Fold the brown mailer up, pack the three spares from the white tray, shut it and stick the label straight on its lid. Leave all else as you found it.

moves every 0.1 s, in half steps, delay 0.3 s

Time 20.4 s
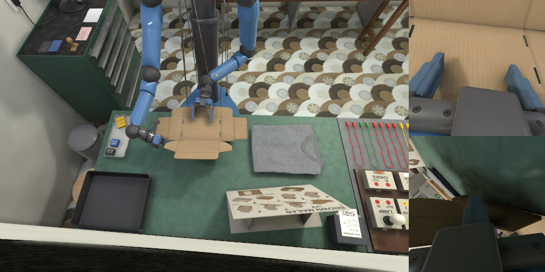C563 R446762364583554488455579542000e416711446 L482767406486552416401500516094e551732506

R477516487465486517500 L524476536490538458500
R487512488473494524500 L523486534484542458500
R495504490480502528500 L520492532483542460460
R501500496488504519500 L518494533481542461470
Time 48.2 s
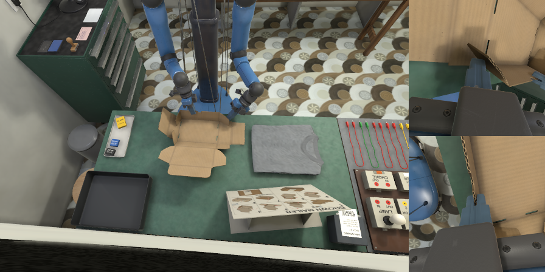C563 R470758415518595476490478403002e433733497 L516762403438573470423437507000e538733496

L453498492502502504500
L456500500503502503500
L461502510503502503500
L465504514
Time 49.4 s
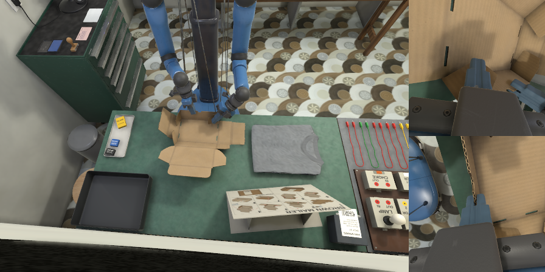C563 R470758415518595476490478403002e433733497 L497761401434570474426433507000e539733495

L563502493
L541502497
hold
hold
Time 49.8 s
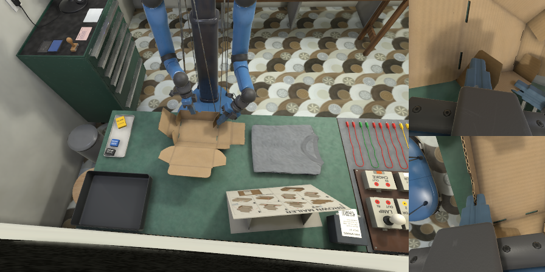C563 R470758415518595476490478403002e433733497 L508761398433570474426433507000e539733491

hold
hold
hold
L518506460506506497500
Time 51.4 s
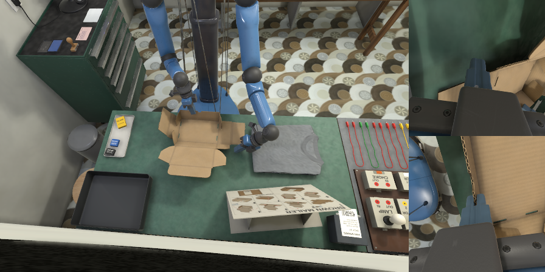C563 R470758415518595476490478403002e433733497 L525766355434575497425434507000e550707432

L483484542498496509500
L491476548496494502500
L489474550494494497500
L482476549494494495500
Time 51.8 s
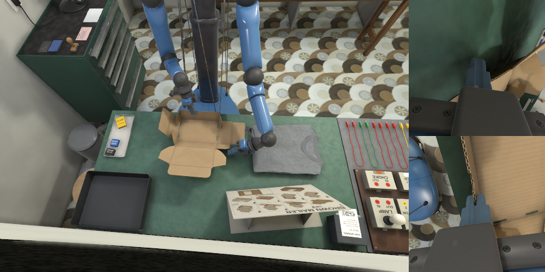C563 R470758415518595476490478403002e433733497 L517766357422563496437422506000e549712438

L475478545494494495500
L466484540494494495500
L457486531495494493500
L450492522495494493500
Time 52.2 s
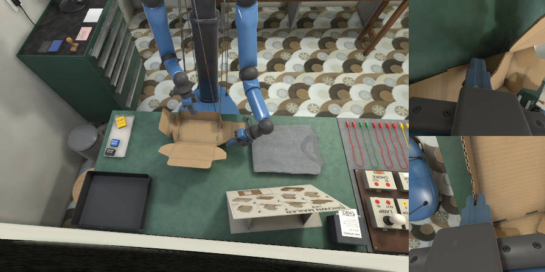C563 R470758415518595476490478403002e433733497 L514760368424565489435425506000e545723454

L447498511494494495500
L449506502493494493500
L454512493493494493500
L459514489494496495500
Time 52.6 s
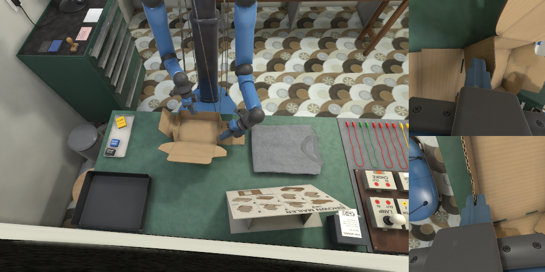C563 R470758415518595476490478403002e433733497 L505757374429568483430428506000e540728464

L466516487496496496500
L478512491497496497500
hold
hold
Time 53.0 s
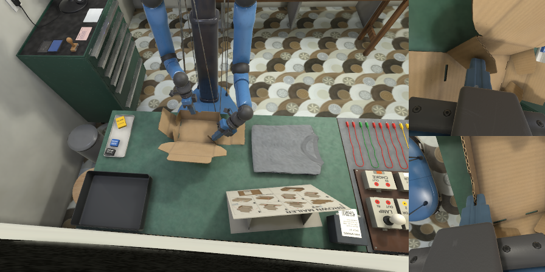C563 R470758415518595476490478403002e433733497 L495759373433570476427432507000e537728465

L504500498
L519492504
L536486508
L547488508
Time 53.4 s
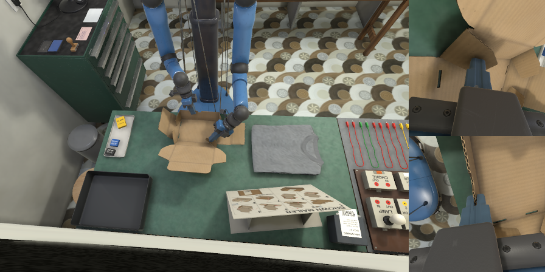C563 R470758415518595476490478403002e433733497 L494760372434570475426433506000e537728466

L552492502
L554498495
L551500492
L531502493
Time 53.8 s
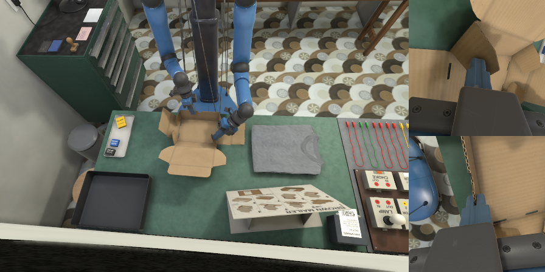C563 R470758415518595476490478403002e433733497 L503757374434570475426433506000e539729467

hold
hold
hold
hold
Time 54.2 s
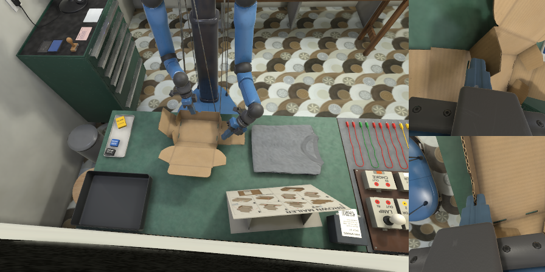C563 R470758415518595476490478403002e433733498 L510757373434570475426433507000e541728466

L524496530
L549488562
L564484567
L572482555
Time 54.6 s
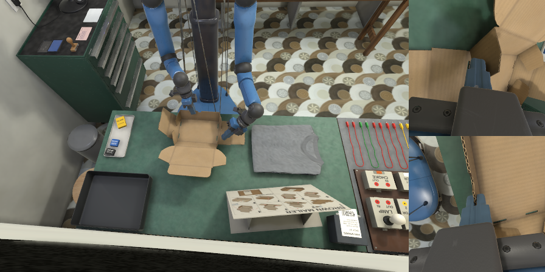C563 R470758415518595477490478403002e433733497 L512757376434571475426433506000e542729469

L582480532
R500512500 L591478511500502503500
R499506501500498494500 L595476498502502504500
R494500503494500492500 L592480492502500504500
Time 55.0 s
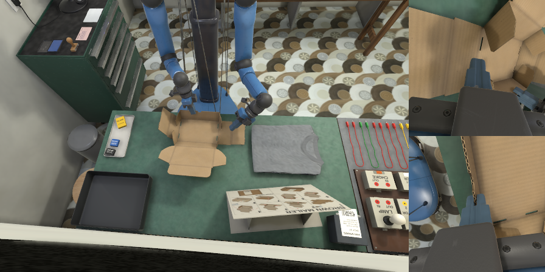C563 R470758415518595476490478403002e433733498 L526753388434570474426433506000e544731477

R492494506488502486500 L577496490500500506500
R490488507482502481500 L558514493502500507500
R491488510481502480500 L532512497500500506500
R489490512479504478500 L511504500
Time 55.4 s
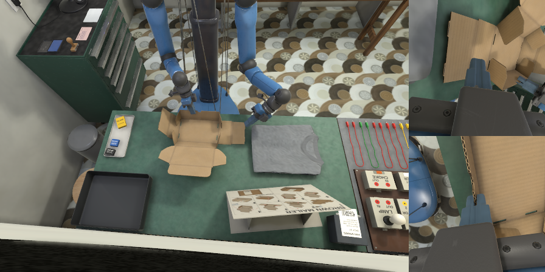C563 R469758415523593471489473404002e432733502 L547750387431568475429430507000e552729470

R489490512478504480500
R491490510481504482500
R495494506490504488500
hold
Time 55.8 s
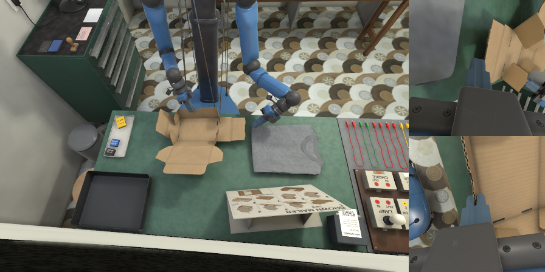C563 R467755418536582456482460410002e428732517 L552751387429566475431428507000e554728469

hold
hold
R499502499500500500500
L499500501
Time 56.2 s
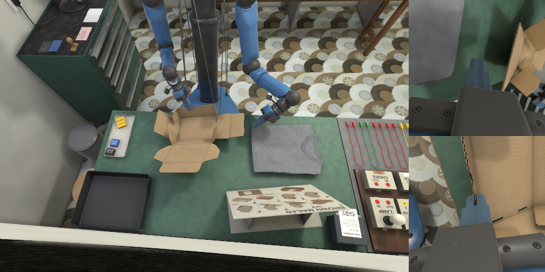C563 R466754418540578451479456413002e427731522 L552751387429566475431428507000e554728469

R500500500
hold
hold
L483516504501500501500
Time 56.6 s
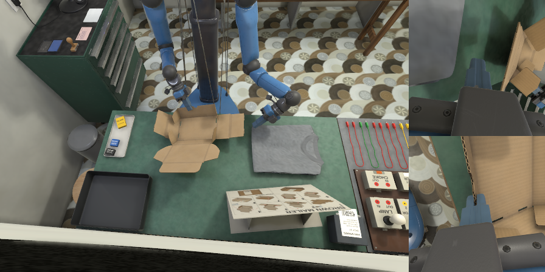C563 R466754418539578451479456413002e427731522 L551751387429566475431428507000e554728469

L466530504502500504500
L459534506502500504500
L461528504500500503500
L458518505
R501502501501500501500 L458502505
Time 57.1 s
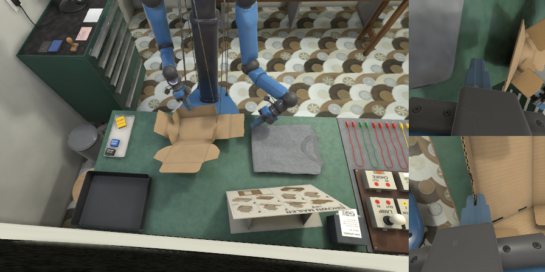C563 R466754418539578451479456413002e427731522 L546756388428565476432426506000e551729472

R506506500503500511500 L461482504500500497500
R511512500504500522500 L463466504500500494500
R515514498502500527500 L459460503
R517514499504498525500 L452464505500500497500
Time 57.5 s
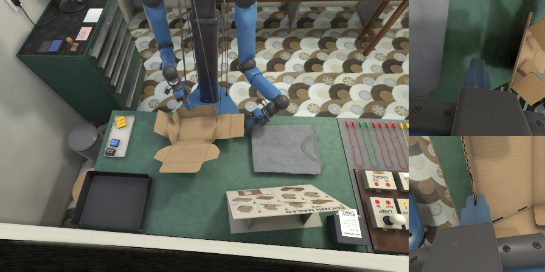C563 R467755418538579451480456413002e427732520 L538758388427564476433426506000e547731475

R514514499504498522500 L445470506500500497500
R508518500502498515500 L441476505
R504518501502498507500 L438484505
R501518501 L437490507
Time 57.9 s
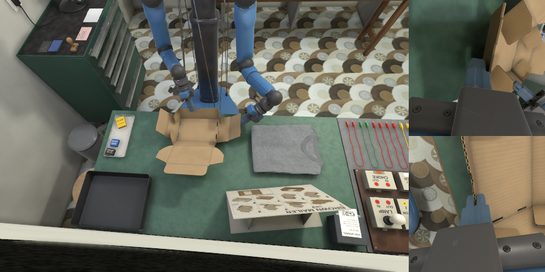C563 R470758418519586453489454412002e426732514 L526749389430567476430429506000e544731477

L437494507
R500514500 L439500504500500500500
L443508502
L446514502
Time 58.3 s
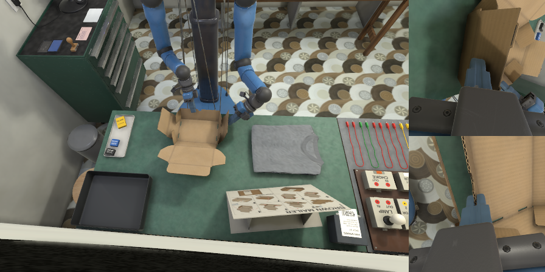C563 R470760418516586452491453412002e426732514 L513746391430567475430429506000e541732480

L452516502
L456518503
L462520503
L466522501
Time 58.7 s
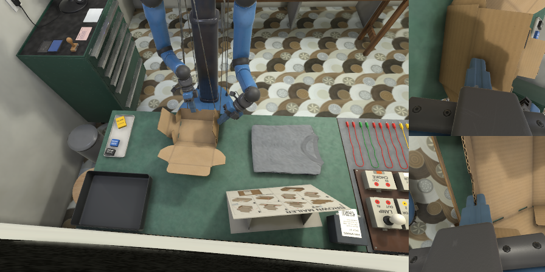C563 R470760418517586452491453412002e426732514 L502748392430567475430429506000e539732482

L479516499
L493508499
L515490495
L538474494
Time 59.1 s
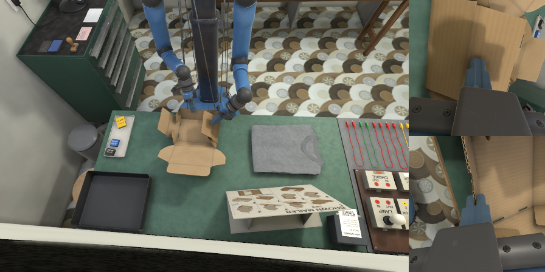C563 R470760418516586452491453412003e426732514 L495751392431567475429429506000e538732484

L552462494
L556458492500500497500
L560458491498500490500
R500512497506500500500 L563458490499500486500
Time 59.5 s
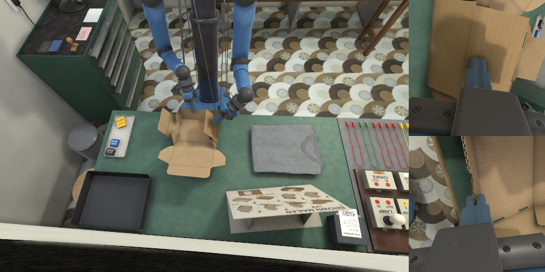C563 R470760418517586452491453412003e426732514 L500747392430567475430429506000e539732482

R500510492520500499500 L563458490499500483500
R499508486532498497500 L560460491499500480500
R499508483538498497500 L539476493499502486500
R499508483537500499500 L515494495
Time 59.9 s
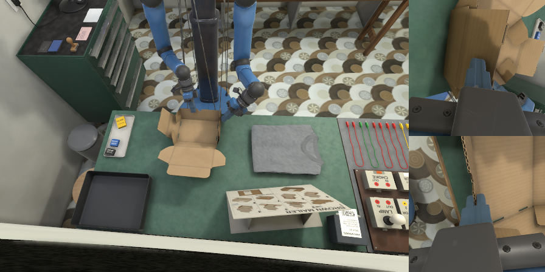C563 R470760418517587454491455411003e427733511 L513738391435572475425435506000e541731475

R500510489524500500500
R501512496510498501500
L501500499
hold
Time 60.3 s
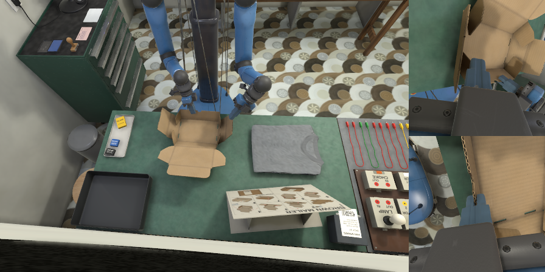C563 R470758415519595476490478403002e433733498 L520734390441577475420441507000e543730472

hold
hold
L501502496
L501502496
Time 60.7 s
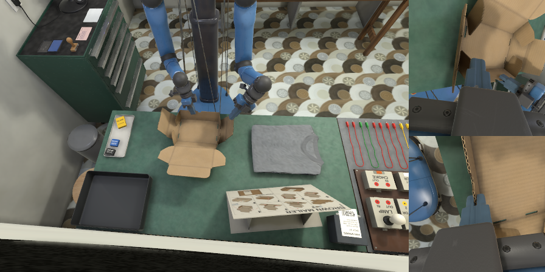C563 R470758415519595476490477403002e433733498 L520734390441577475420441507000e543730472

L501502496
hold
hold
L496502496488520489540
L493502493474542478540
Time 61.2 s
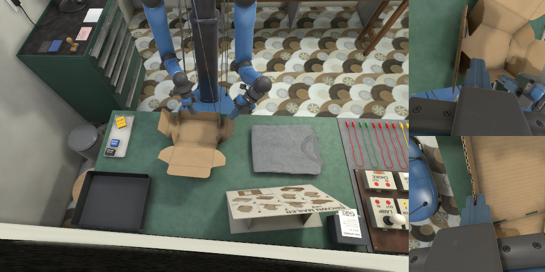C563 R470758415519595476490478403002e433733498 L520734390441577475420441507000e543730472

L491500492468548476540
R500514500506498500500 L491500492468548476540
R500512494513498498500 L491500492466548474539
R500510492520500499500 L491502492466548474500
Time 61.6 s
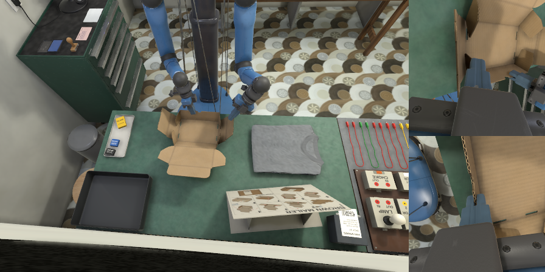C563 R470758415519595476490478403002e433733498 L519734389445580476418455536007e542730470

R500510489524500498500 L491502492468548473500
R498510487522500496500 L490502491469548472500
R497510489520500496500 L490502491470548470500
R498510490515500495500 L490504491472550469500
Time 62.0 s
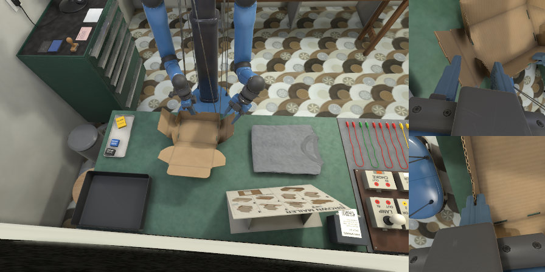C563 R470758413520597488489490401002e435732491 L517734388454585474436488576046e540729469

R498510493 L487506488476550467500
L487508485479550464500
L485514481482552464500
L482520478487550464500
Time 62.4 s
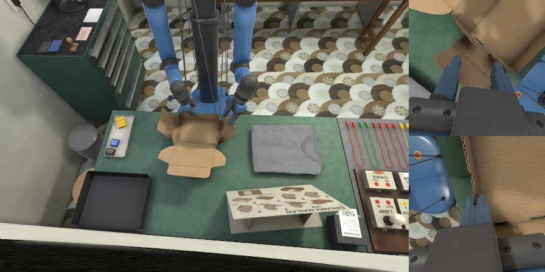C563 R470758412522598497489499401002e437731484 L514735386463589472464514592046e538729467

L479532470497542462500
L477540460504534463500
L476546456506526467500
L477546460505518474500
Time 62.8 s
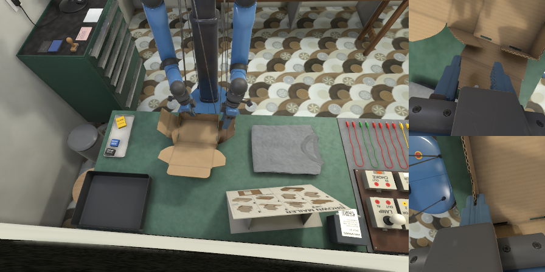C563 R470758411522598496489499401002e437731484 L511739381479595475506527596046e533727462

L486528476502508486500
hold
L500500497
hold
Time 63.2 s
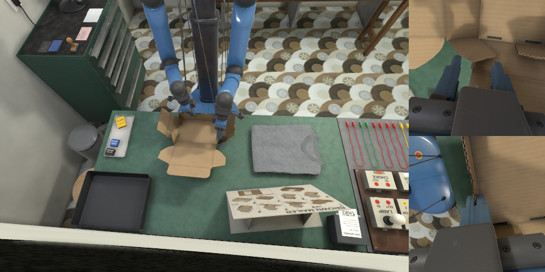C563 R470758411522598497489499401002e437731484 L506748373495598481524520595046e528723455

L499504499
L499512499
L499522499
L497526503501498499500
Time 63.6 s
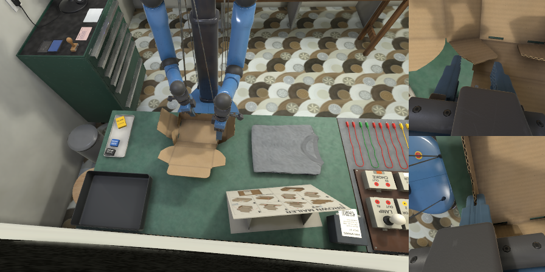C563 R470758411522598496489499401002e437731484 L506748373495598480524521595046e528723455

L498522509
L498514517504498498500
L498510526510496498500
L498510528513496498500
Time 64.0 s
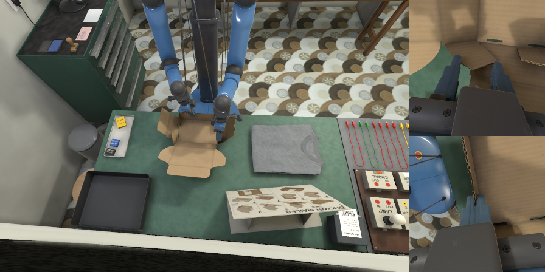C563 R470758411522598496489499401002e437731484 L506752374495598480523520595047e528724457

L500512527511496497500
L500512524507496498500
L498514526506496500500
L498514526504496501500
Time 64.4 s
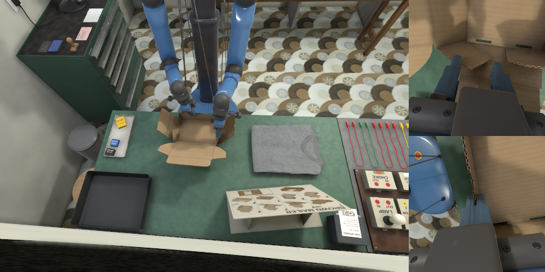C563 R470758412522598496489498401002e437731484 L506752380497599485521515597046e528725459

L500516524504494501500
L498518520504494501500
L498520514506494500500
L498526514508494500500
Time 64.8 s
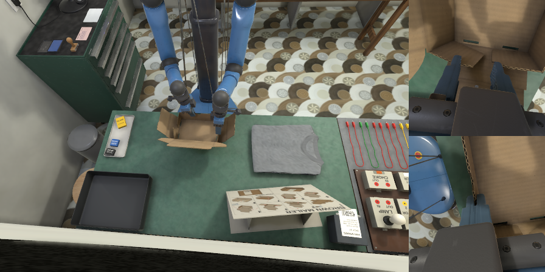C563 R470758411522598496489499401002e437731484 L506754386497599487516514598045e529727463

L498530514510494498500
L499530513
hold
hold
